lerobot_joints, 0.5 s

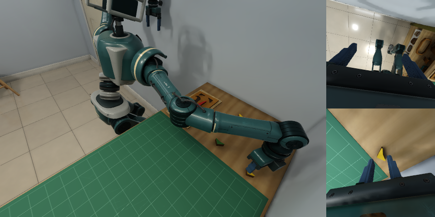R joints 87 114 -82 56 -92 95 -126, 82 -786 55, 0 0 -100, 92 -39 0, 31. L joints 143 40 -114 99 131 -97 54, 394 184 270, 0 0 -100, 0 -100 0, 110. Torso joints 256. Base. Camera -340 -719 578, 50 52 -70, 74 -67 4
{"right_j1.pos": 87.2, "right_j2.pos": 114.0, "right_j3.pos": -82.3, "right_j4.pos": 55.6, "right_j5.pos": -92.1, "right_j6.pos": 94.8, "right_j7.pos": -125.6, "right_grip.pos": 28, "left_j1.pos": 143.3, "left_j2.pos": 39.9, "left_j3.pos": -113.6, "left_j4.pos": 99.3, "left_j5.pos": 130.6, "left_j6.pos": -97.4, "left_j7.pos": 53.6, "left_grip.pos": 100, "t1.pos": 255.6, "forward.pos": 0.0, "left.pos": 0.0, "turn_left.pos": 0.0}

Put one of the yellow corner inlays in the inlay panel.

{"right_j1.pos": 87.9, "right_j2.pos": 113.9, "right_j3.pos": -85.5, "right_j4.pos": 55.4, "right_j5.pos": -91.6, "right_j6.pos": 91.8, "right_j7.pos": -126.9, "right_grip.pos": 28, "left_j1.pos": 143.3, "left_j2.pos": 39.8, "left_j3.pos": -113.6, "left_j4.pos": 99.3, "left_j5.pos": 130.6, "left_j6.pos": -97.4, "left_j7.pos": 53.6, "left_grip.pos": 100, "t1.pos": 255.6, "forward.pos": -0.1, "left.pos": 0.2, "turn_left.pos": 0.0}
